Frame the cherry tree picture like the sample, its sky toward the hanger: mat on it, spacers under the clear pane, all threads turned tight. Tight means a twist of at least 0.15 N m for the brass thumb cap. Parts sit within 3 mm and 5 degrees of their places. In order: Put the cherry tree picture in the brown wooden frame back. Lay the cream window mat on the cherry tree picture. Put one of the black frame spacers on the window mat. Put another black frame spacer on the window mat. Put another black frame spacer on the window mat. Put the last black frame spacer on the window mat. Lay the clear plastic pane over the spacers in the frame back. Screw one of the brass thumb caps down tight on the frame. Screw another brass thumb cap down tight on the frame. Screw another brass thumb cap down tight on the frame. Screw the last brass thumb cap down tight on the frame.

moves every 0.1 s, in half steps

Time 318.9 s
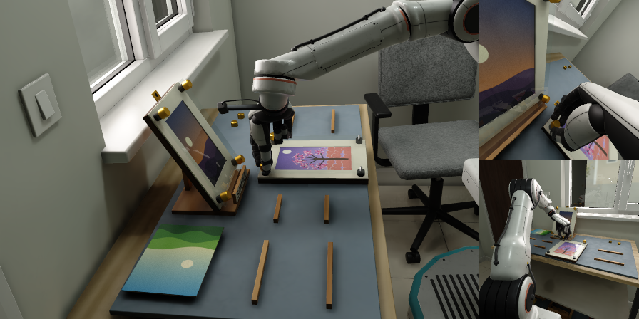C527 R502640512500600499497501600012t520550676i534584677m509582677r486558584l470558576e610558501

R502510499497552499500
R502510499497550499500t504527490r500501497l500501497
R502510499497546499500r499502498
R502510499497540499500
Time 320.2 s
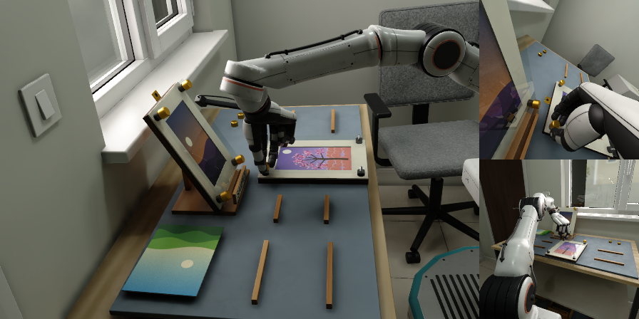C527 R501640512499600499538502592015t520548676i534585677m509583677r486560580l469560572e596574500

Rt500499500i500502500m500502500
R502496499t500498500i500502500m500502500
Rt500495500i500505500m500507500r500500502l500499502
R503496501i499506500m500508500r500499502
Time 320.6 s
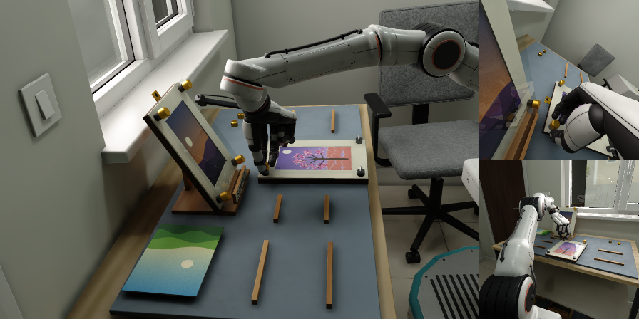C527 R501640512499600498538502592023t520544677i535589677m509588677r486560581l469559573e596574500

Rt501497500m500506500r500498508l501497507
Ri499501501m500502501r500499506l501499504
Rr500499505l501498507
Rm500499500r500500503l501499506
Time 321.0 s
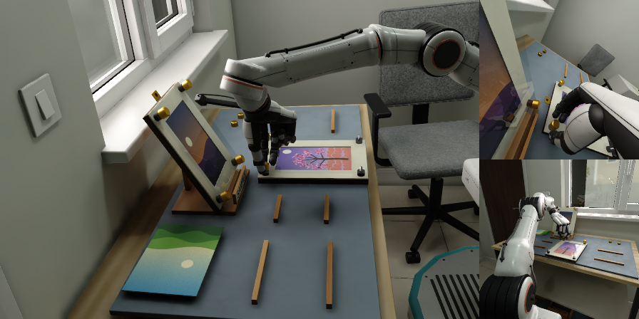C527 R501640512499600498538502592028t521543676i533591678m509591678r486558588l469556580e596574500

Ri500499500r500500503
R503498501500496500500t500501500i500499500r500499505l501500503
R503498503500476500500m500499500r500500503
R504500505500454500500r500500503
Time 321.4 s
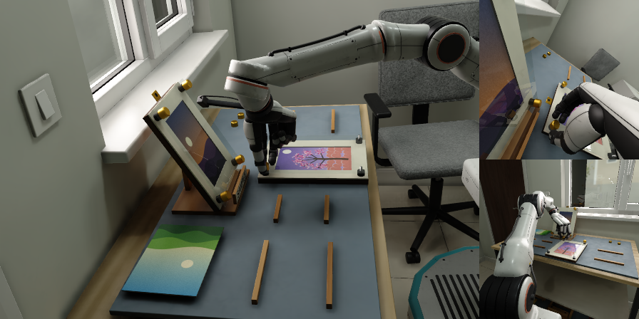C527 R502640512500600498527502596026t521543676i533590678m509590678r486557593l470556584e598571500

R504500505500440500500
R503502503501430502500t500499500r500500501
R503504501501426502500t500501500i500499500m500499500
R504504499501446502500t500504500i500495500m500495500
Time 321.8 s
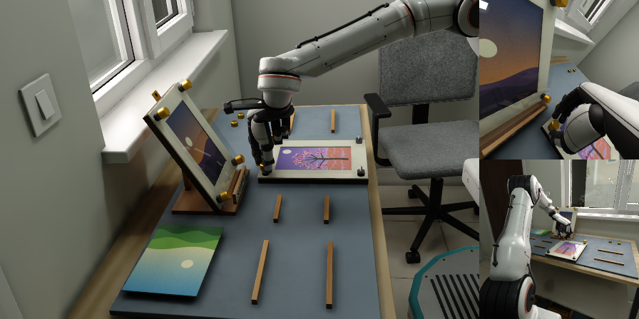C527 R502640513501600499477501597025t521544676i533589678m509589678r486557594l470556585e612556502

R504504499499478503500
Rt500504500i500495500m500495500
Rt500499500i500495500m500495500
Ri501500500m500495500
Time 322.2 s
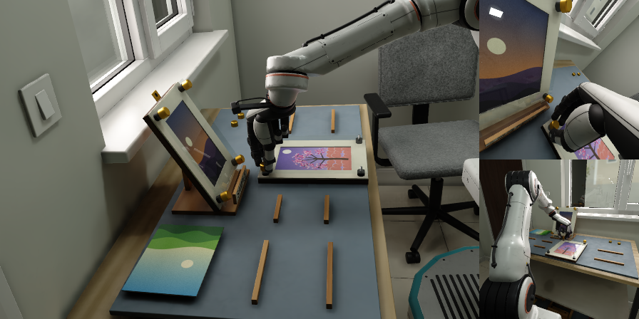C527 R502640513500600499472501596017t521545677i533585679m509583678r486557594l470556585e615553503

Rm500495500
Rm500495500
Rt501507499i499495499m500497499r500500499
Rt502518495i498490497m499493496r500500496l500500497
Rt503527491i497486495m499489494l501500496
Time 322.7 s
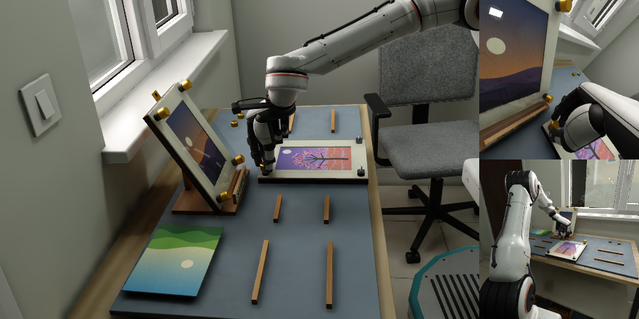C527 R502640513500600499472501596014t521547676i534584678m509579678r486557592l470556584e615553503

R502504499499502498500t503527490i498485495m499488493r500500496
R503506501499506498500t503527490m499488494r500500496l501501496
R503508501499520498500r500500496
R502510499497534499500i497485495m499490496r500501496l500501497
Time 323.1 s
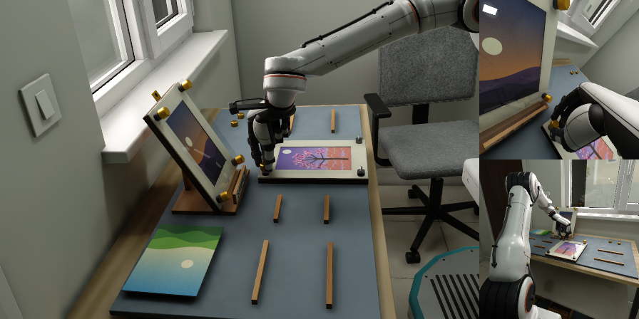C527 R502640513500600499479501598010t521549676i535583678m508576676r486557587l470557579e614555502

R500512500497544499500m500492497r499501496l500501497
R502512499499550498500
R503512501499552498500t506526491m500491496r499501496l500501497
R501512502497550497500
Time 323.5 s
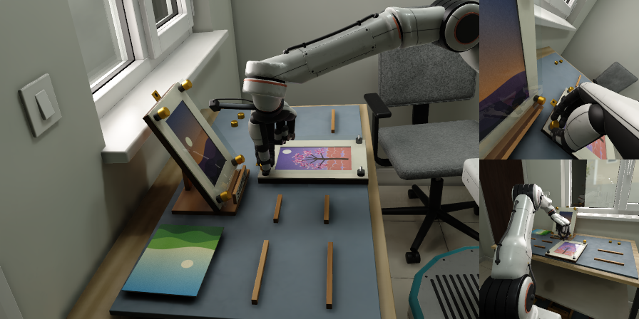C527 R502640512498600499514501599009t519549676i535582678m509577676r486558583l469558575e604564500

R501512502497546497500r500501497l500501497
R501512502497544497500
R501512502497530499500t505526490i496487495m499490495r500502498
R501512504499512498500
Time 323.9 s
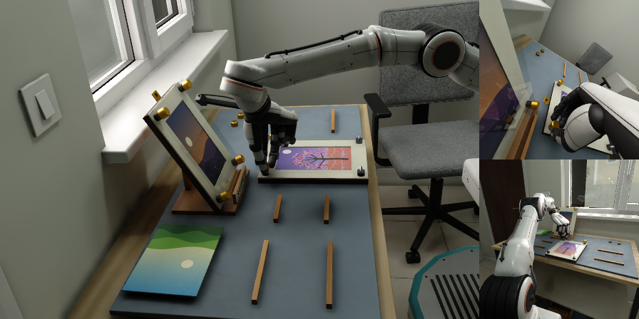C527 R502640512498600499542502591009t519549676i535582678m508577676r486559580l469559573e595575500

hold
hold
R503504501t505524492i497488496m500492496r500501500
R503500501t502511497i499495498m500497498
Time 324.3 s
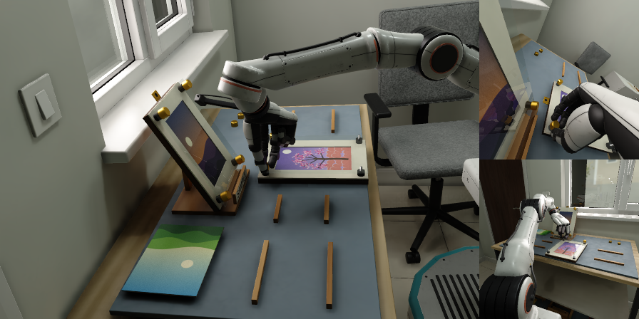C527 R502640512499600500543501590010t518548676i534582677m508576676r486560579l469559572e595576500

R503496503497502499500t500499500i500500499m500501500r500499500
Rt500499500i500501500r500499500
R501496504t500499500i500501500m500502500
Rt500499500i500502500m500502500
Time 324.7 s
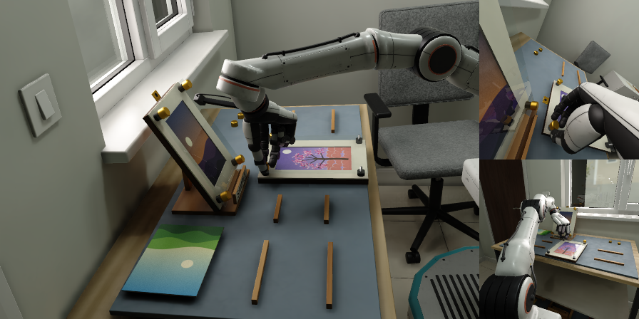C527 R502640512499600499544502590014t518546676i534584678m508578676r486560580l469559572e594577500

Rt500497500i500503500m500504500
Rt502494500i500506500m500512501r500500505l501498505
R503498501m501514501r500499505l500498504
Rt502499500i499503500m501509501r500498510l501497508
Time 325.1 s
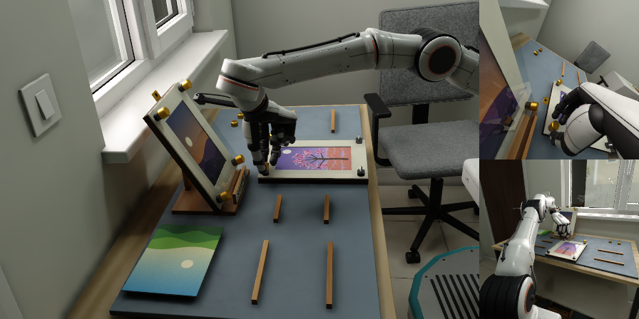C527 R502640512499600499544502590027t520541676i534590677m508589677r486559584l469557576e594577500

Rm501502501
Rt501502501r500499506l500500504
R503498501500496500500t501502501r500500505l501500504
R503498501500476500500t501503500r500500503
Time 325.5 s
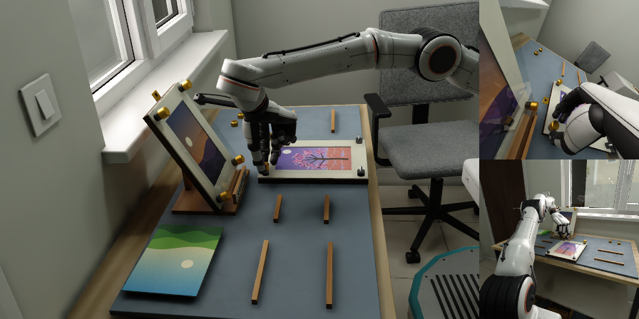C527 R502640512500600499543501590028t521542677i533590677m509591678r486557592l469556582e595576500

R503500501500454500500t501508498i500497500m500497499r499500499l501500500
R504498499501442502500t501500500i500500501m500499500r499500500l500500501
R504498499499436503500t500498500r500500501
R503500501499432503500t500497501
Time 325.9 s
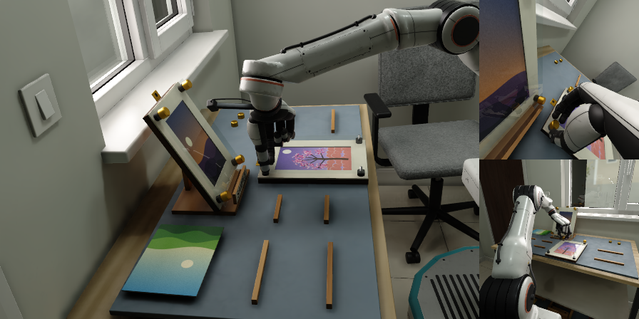C527 R502640512501600498504502600024t522544676i533590678m509590678r486557593l470556584e606561501

R503504501501434502500t500501500i500497500m500498500
R504504501501458502500t500504500i501495500m500496500
R504504499498486501500t500505500i501495500m500495500
R502504499498498501500t500504500i500494500m500496500
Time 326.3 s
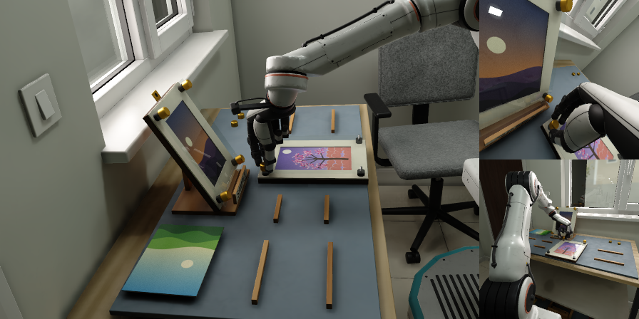C527 R502640512501600499472501596019t521546677i534586678m509586678r486557594l470555585e615553503

Rt500504500i500499500m500495500
Rt500499500m500495500
Rm500495500
Rm500495500
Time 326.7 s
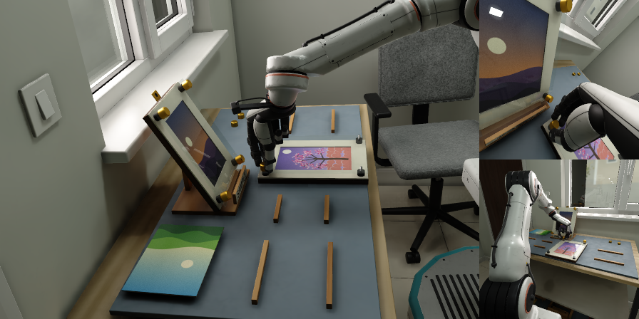C527 R502640513500600499472501596016t521546677i534586678m509580678r486557594l470555585e615553503

Rt501507499i499496499m500498499r500500499
Rt502518495i498491497m500494496r500500496l500500497
Rt503527491i498486495m499490494l501500496
Rt503529490i498485495m499488494r500500496l501501496
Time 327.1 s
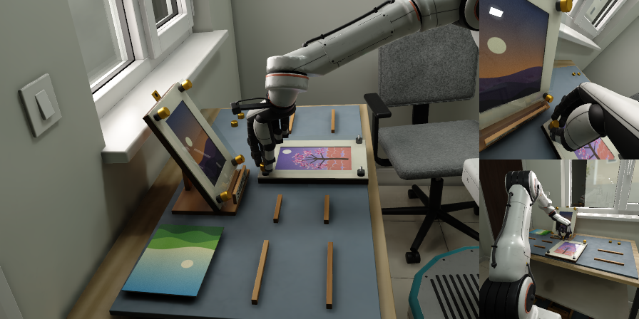C527 R502640512500600499472501596011t521549676i534585678m508578676r486557590l470556581e615553503

Ri497485495r500500496l501501496
R500506500499504498500i497484495m500492496r500500496
R501508502499510498500t503527490r500501496l501501497
R503510501500524500500r500501496l500501497
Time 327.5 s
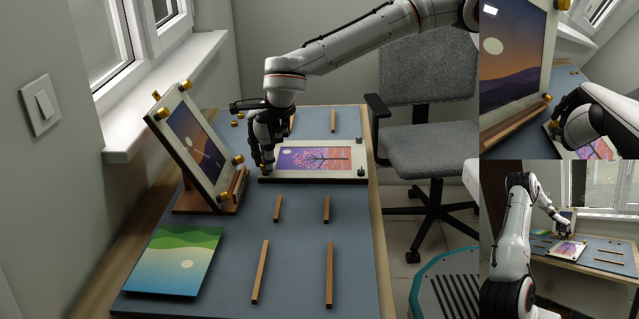C527 R502640512500600499478501597010t520549676i535584678m508577676r486558586l470557577e614554502

R502512499497538499500
R500512500497546499500i496486495r499501496l500501497
R501512502499550498500
R501512502499552496500t506527490r499501497l500501497
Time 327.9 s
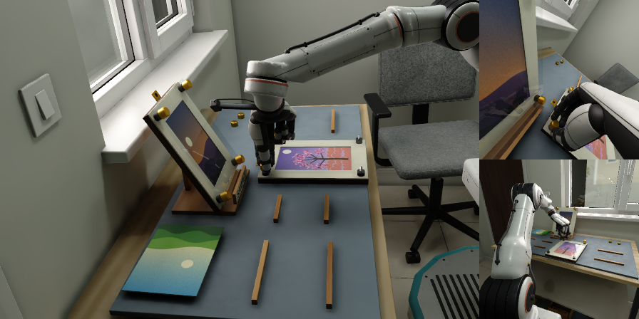C527 R502640512499600500512501599010t519550676i534584678m508577676r486559582l470558574e606562500

R501512502497550497500
R501512504497546499500t507527490r500502498l500501499
R501512504497540499500t505528490m500491496
R501512504497524497500
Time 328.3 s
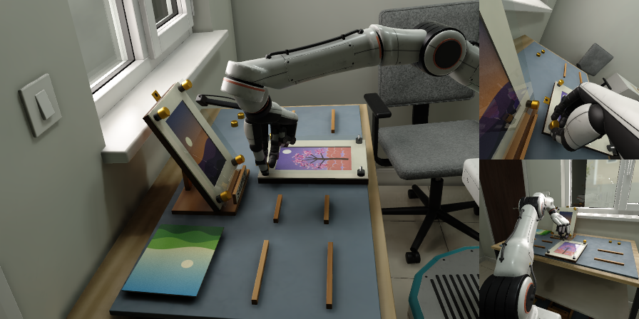C527 R502640512498600499542501591010t519549676i534583678m508577676r486560580l469559572e596574499

hold
hold
hold
R503506503t503514496i498493498m500495498
R503500503t500501500i500500501m500499500
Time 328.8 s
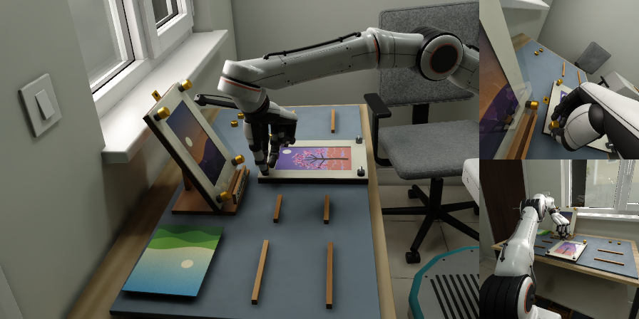C527 R502640512499600499543501590010t519549676i534583678m509577676r486560580l469559572e595576500

R501496504t500499500i500501500m500501500
Rt500499500i500502500m500502500
Rt500499499i500502499m500503499
R503496501t500498500i500503500m500503500
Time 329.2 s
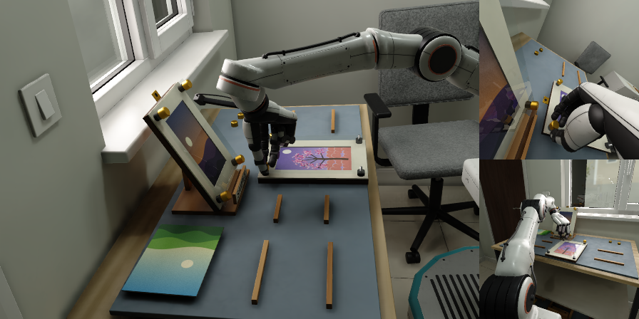C527 R502640512500600498543502590015t519546677i534585678m508579676r486560580l469559572e594577500

Rt501495500i500507500m500511501r500500504l501498503
Rt502495500i499505500m500511501r500498505l500498504
Rt502497500m500508501r500496506l501497508
Rt502500500r500498508l500499505
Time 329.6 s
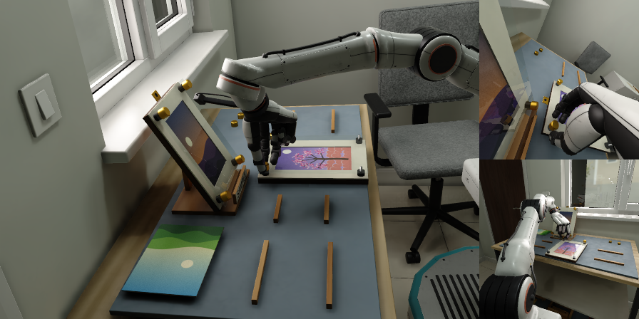C527 R502640512500600498543502590029t520541677i534591678m509591677r486558585l469557577e594577500

Rr500500506
Rr500501505l501500502
R501498504500496500500t500501500m500501500r500500504l501499505
R501498504500476500500i500499500m500499500l501500502
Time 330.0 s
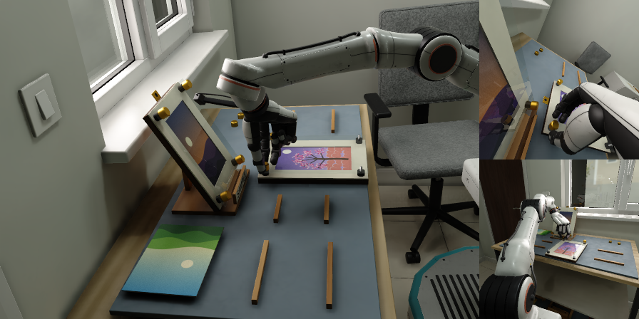C527 R502640512500600498542502591028t521542677i534591678m509591677r486558592l470556582e595576500

R501496504501454502500l500500502
R503496501501440502500l500500501
R504496499501432502500
R504498499499426503500
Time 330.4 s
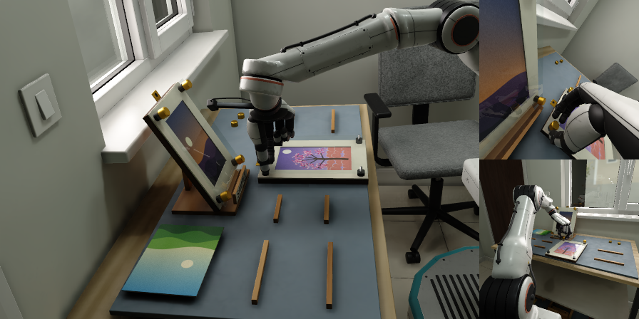C527 R502640513501600499502501600026t521542677i534590678m509590677r486557594l469556584e607561501

R503496501499420503500
R503496503501414502500
R503496501501410502500
R504496501499408503500
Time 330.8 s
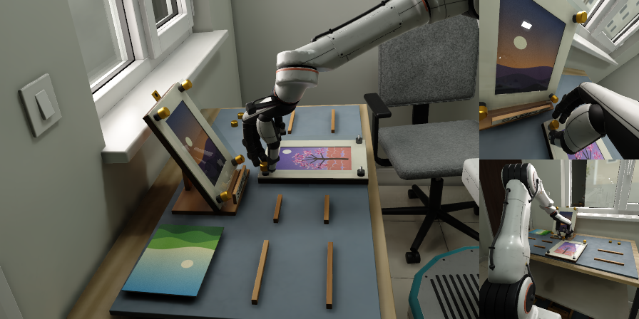C527 R502640513503600499442502581026t521543677i534590678m509590677r486557594l469556585e623548506

R503496503497410503500
R503496503497422503500
R503496503499436503500
R501496502499446503500
